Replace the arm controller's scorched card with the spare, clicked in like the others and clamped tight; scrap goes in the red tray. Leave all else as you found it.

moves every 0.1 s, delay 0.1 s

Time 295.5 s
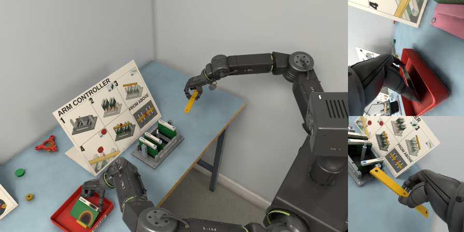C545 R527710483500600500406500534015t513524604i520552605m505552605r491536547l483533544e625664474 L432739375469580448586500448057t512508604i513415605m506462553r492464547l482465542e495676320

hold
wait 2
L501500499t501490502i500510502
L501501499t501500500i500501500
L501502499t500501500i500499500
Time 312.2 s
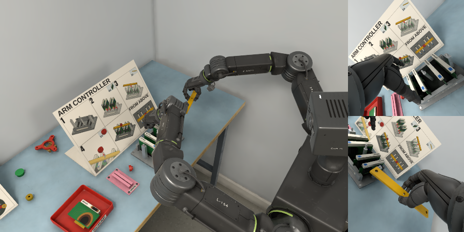C545 R525710481500600500406500535015t513524604i520552605m505552605r491536547l483533544e623664473 L487710435498600502580503440061t512511603i512411604m506463561r492466551l482468547e505661346

R460501457500511500500e452484480 L477500440r500500502l500500501
R456501453500513500500 L477501441498500499500r500500502l500500501
R454500451501514500500 L478504445l500500501
R453501450501513501500 L482508452r500500502
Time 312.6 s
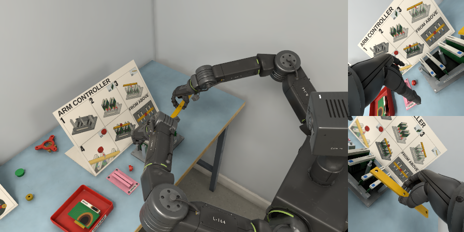C545 R511710468501600500411501546015t513524604i520552605m505552605r491536547l483533544e609659468 L479710416499600501580502440061t512511603i512411604m506463562r492467554l482468548e500660327

R453502450500511501500 L488513468l500500501
R455503452500509501500 L495514483
R463509460 L499511494l501499501
R473514470
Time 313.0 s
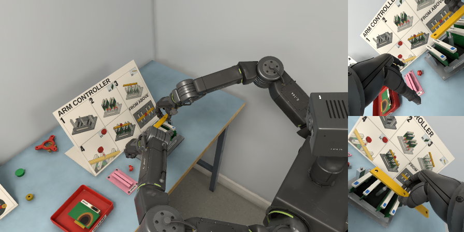C545 R495711452501600500418501557015t513524604i520552605m505552605r491536547l483533544e590657456 L474714406499600500580501440061t512511603i512411604m506463562r492467555l482468549e498664315

R485516482
R494515492
R499510498
hold
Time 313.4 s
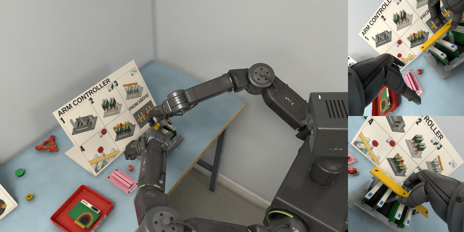C545 R489717446500600500419500558015t513524604i520552605m505552605r491536547l483533544e581661450 L474715405500600500580500440061t512511603i512411604m506463562r492466556l483467550e498664315

hold
hold
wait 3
R503499501 L502500502
hold
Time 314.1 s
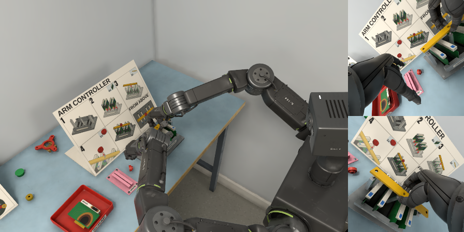C545 R489717446500600500419500558015t513524604i520552605m505552605r491536547l483533544e581661450 L474715405500600500580500440061t512511603i512411604m506463562r492466556l483467550e498664315

hold
hold
L502499500
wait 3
R501501501
R501502500
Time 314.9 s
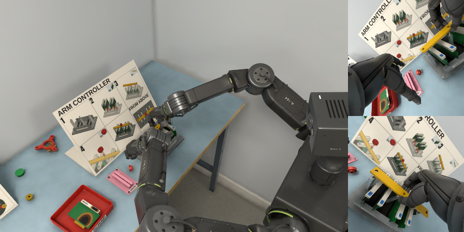C545 R489717446500600500419500558015t513524604i520552605m505552605r491536547l483533544e582661451 L475715406500600500580500440061t512511603i512411604m506463562r492466556l483467550e498664316

R501503500
R501504500
R501504500
R502504500
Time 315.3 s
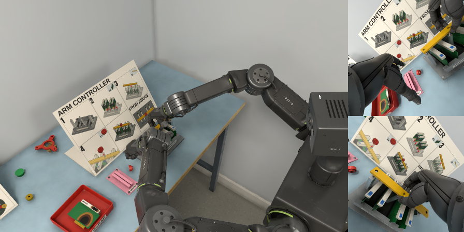C545 R489719446500600500419500558015t513524604i520552605m505552605r491536547l483533544e581661451 L475715406500600500580500440061t512511603i512411604m506463562r492466556l483467550e498664316

R502504500
R502504500
hold
hold
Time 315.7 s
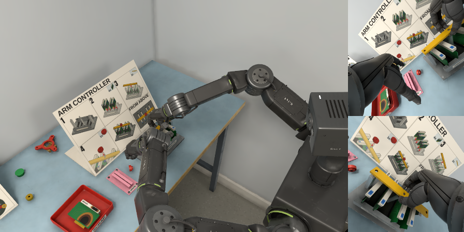C545 R489720446500600500419500558015t513524604i520552605m505552605r491536547l483533544e581662451 L475715406500600500580500440061t512511603i512411604m506463562r492466556l483467550e498664316

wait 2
R501500499
R501501499
R501502499499500501500
R502503500
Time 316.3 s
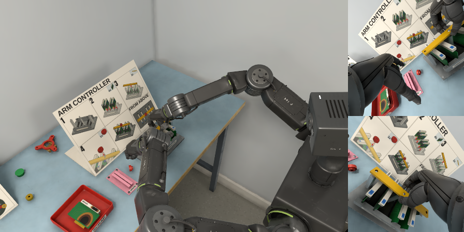C545 R489721446500600500419500558015t513524604i520552605m505552605r491536547l483533544e581662451 L475715406500600500580500440061t512511603i512411604m506463562r492466556l483467550e498664316

R502504500
R502504500e498499497
R501503500e497500497 Le501498502
R501503500
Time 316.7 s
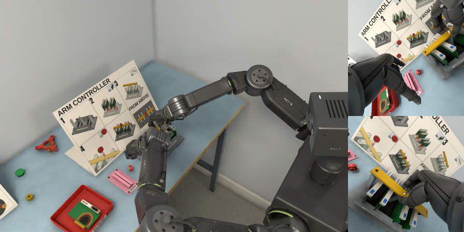C545 R489723446499600499419500558015t513524604i520552605m505552605r491536547l483533544e581662451 L475715406500600500580500440061t512511603i512411604m506463562r492466556l483467550e498664316

R501503500
R502504500
R502503500 L501499500
hold
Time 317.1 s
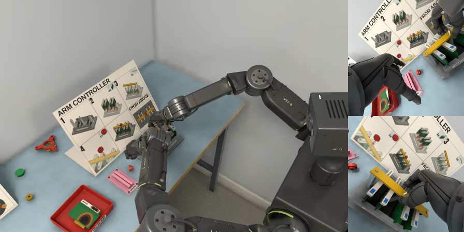C545 R489724446499600499419500558015t513524604i520552605m505552605r491536547l483533544e581663451 L475715406500600500580500440061t512511603i512411604m506463562r492466556l483467550e499664316

hold
Rt501510497i499494498m500495498l500499501 L498504502502503498500t500498501i500502501
R501501500t500504499i500498499m500498499 L494509505504506495500t500492501i500508501
R501500500t500499500i500501500m500501500l500501500 L491512506506510491500t500488501i500512501
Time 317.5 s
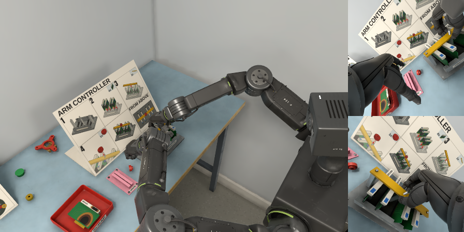C545 R489724446499600499419500558015t513524604i520552605m505552605r491536547l482533544e581663451 L474716406501600501579500439060t512510603i512412604m506463562r492466556l483467550e498665315

R501498499t500499500l500501500 L490513506507513489500t500488501i500511501
R501491499t500499500i500502500m500502500 L490513506508515488500i500512500
R502481500t500498500i500503500m500503500 L490512506509516488500i500512500
R507467505t500495500i500506500m500506500r500500501 L490512506510516488500t500496498i500511500
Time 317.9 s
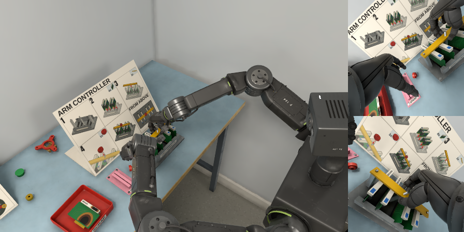C545 R489723446499600499419500558019t513522604i520554605m505554605r491536547l482534544e581662451 L471720409515599507568495427039t513497606i512428605m506463562r492466556l483467550e496672314

R514459512t500489500i500512500m500512500r500498503l500500502 L490512506510516488500t500492499i500505500
R527466526500497500500i500511500m500512500r500497503l500500503 L490512506510516487500t500490500i500503500
R539479538500493500500i500508500r500500504 L490512507509516487500t500499500i500503500
R547491546500490499500r500500503 L490513508509516487500t500496500i501508499m500500499r500500499l500500499
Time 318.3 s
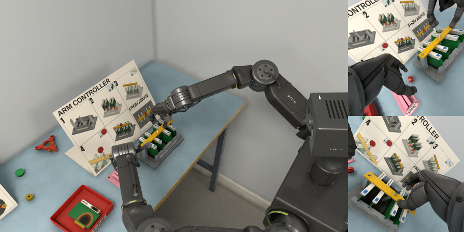C545 R493712449499600500418499558037t513514604i520564605m505564605r491534550l482534546e586658454 L468724411529595512555494417028t513490604i512435605m506463562r492466556l483467550e495679315

R550496550500488499500r500500502l500500501 L491514507509516488500i500501500m500500501r500499500l499500500
R552498550500488499500r500500502l500500501 L491514506510516488500t500495500l500501500
R551499549500488499500l500500501e555511529 L492516505510516488500t500497500i500499500m500500501l500500501
R550499547501488499500r500500502l501500501e552511523 L492522506508513490500t500498500i500498500
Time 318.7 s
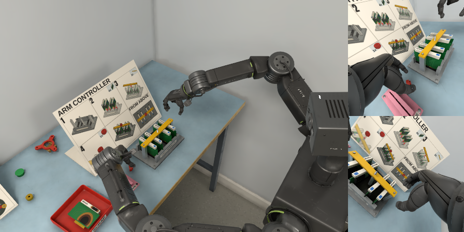C545 R511710467500600500411500545044t513511604i520568605m505568605r492534553l481534548e609659468 L464729414548587514535496406023t513486605i513438605m506463563r492466555l482467550e494692326

R546499544501489499500l501500501 L493528506506510493500i500499500r500501500
R537499535 L495530505504505496500
R526500524500496500500r500500501l500500501 L498528502
R515499513 L500523500
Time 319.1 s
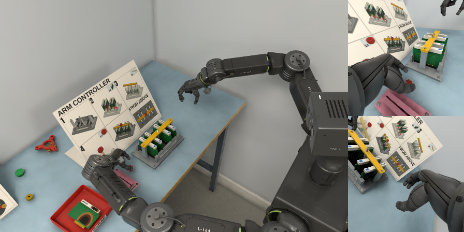C545 R524710480500600501407500536044t513511604i520568605m505568605r492534554l482534549e621662473 L462736416556581514525500403022t513485604i513437605m506463563r492466556l482467550e497698336

L501518498
Rl500499501
hold
hold
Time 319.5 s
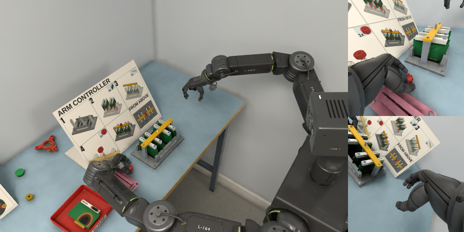C545 R527710483500600500406500534044t513511604i520568605m505568605r492534555l482533550e625664474 L462743416557581515524501403022t513485604i513437605m506463563r492467556l482467550e498701339

L502500499
hold
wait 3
R500500498 L502499498
hold
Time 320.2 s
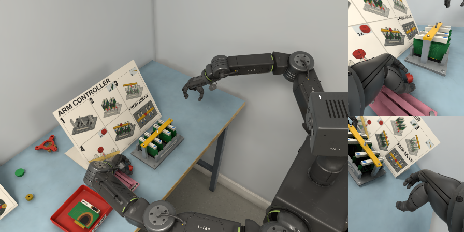C545 R527710483500600501406500535044t513511604i520568605m505568605r492534555l482533550e625664474 L462744416557581515524500403022t513485604i513437605m506463563r492467556l482467550e498702339

hold
hold
hold
Lt500495500i500505500
hold
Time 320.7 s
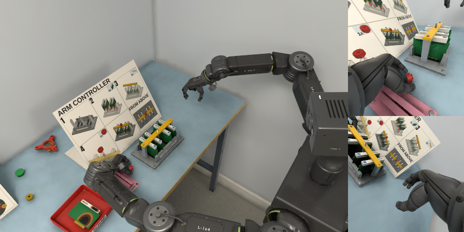C545 R527710483500600501406500534044t513511604i520568605m505568605r492534555l482533550e625664474 L462744416557581515524500403021t513484605i513438605m506463563r492467556l482467550e498702339

Lt500495500i500505500
Lt500496500i500505500
Lt500496500i500505500
Lt500496500i500505500
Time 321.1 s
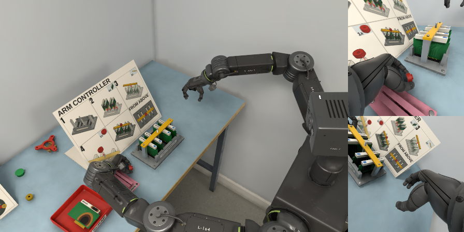C545 R527710483500600501406500534044t513511604i520568605m505568605r492534555l482533550e625664474 L462744416557581515525500403013t513479605i513443605m506463563r492467556l482467550e498702339

Lt500495500i501505500
Lt500496499i501504499l500500499
Lt500492497i501508497m500500498r500499498l500500498
Lt501488496i502512495m500500497r500500497l501500498
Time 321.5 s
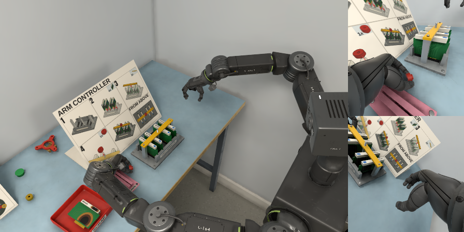C545 R527710483500600501406500535044t513511604i520568605m505568605r492534555l482533550e625664474 L462744416557581515525500403011t513478605i513445606m506463563r492467555l482467550e498702339

L502496499i501512496l501500498
L502490498m500500497r500500498l501500498
L502482498499500502500m500500497r500500498
L504475497497499505500r500500498l500500498e494481485
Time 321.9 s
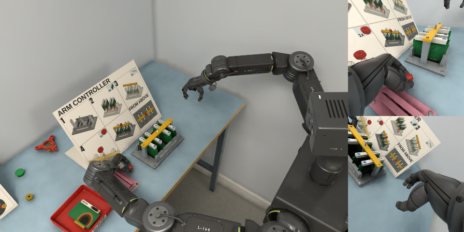C545 R527710483500600501406500535044t513511604i520568605m505568605r492534555l482533550e625664474 L462742416557581515525500403010t513477604i513446605m506463559r492466552l483467547e498701338

L507474496495498510500
L512480494493497515500m500500497r500500498l500500498
L515486492492496519500
L516491491491495520500
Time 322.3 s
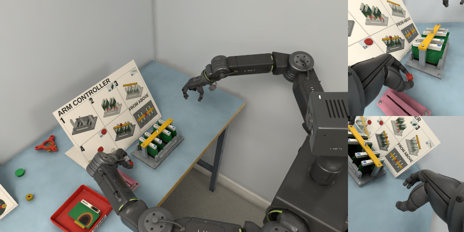C545 R527710483500600500406500534044t513511604i520568605m505568605r492534555l482533550e625664474 L464735414543590510528497404010t513477604i513446605m506463555r492467550l482467545e495692327

L517494492491495521500m500500498r500499498l500499498
L517496492491496521500
L518498492490496521500
L518498492490496521500
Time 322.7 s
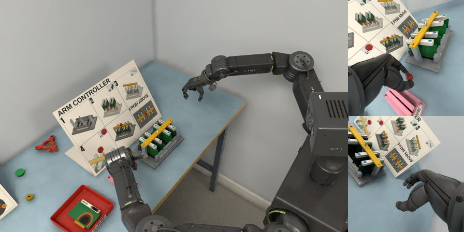C545 R527710483500600500406500535044t513511604i520568605m505568605r492534555l482533550e625664474 L468734412522598503533495406010t513477604i513446605m506463554r492466548l482466544e494685320

L517499492490495521500m500499499r499499499l500499499e504471497
L517499492491496521500
L517499492490496521500
L517499492490495521500
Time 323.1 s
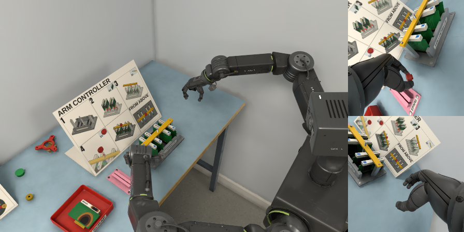C545 R527710483500600501406500535044t513511604i520568605m505568605r492534555l482533550e625664474 L473734409497600492540494408010t513477604i513446605m506462553r491465547l482465543e495676317

L516500492490495521500
L516500492491495522500
L516501492490496522500
L516502493490495522500
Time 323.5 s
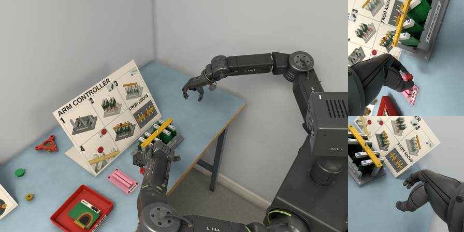C545 R527710483500600501406500535044t513511604i520568605m505568605r492534555l482533550e625664474 L477734406473594481546495412010t513477604i513446605m506462553r491465547l482465543e497670320

L516504493490495521500e505491528
L516508493490495521500e507489533
L513513494492496519500e509489536
L510519495494497515500e508495534
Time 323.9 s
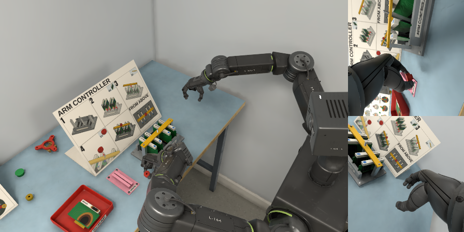C545 R527710483500600501406500535044t513511604i520568605m505568605r492534555l482533550e625664474 L482736403453583469552498415010t513477604i513446605m506462553r491465547l482465543e498667328

L506522497496498509500e505503527
L503521498
L501515498
L501508498499500501500
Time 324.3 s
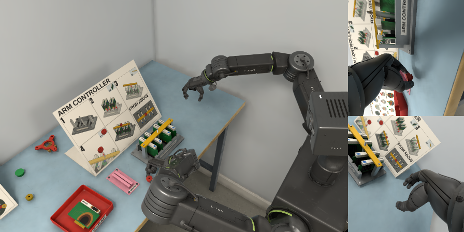C545 R527710483500600501406500535044t513511604i520568605m505568605r492534555l482533550e625664474 L483742402445576464554500416010t513477604i513446605m506462553r491465547l482465543e500666337

hold
hold
hold
hold
hold
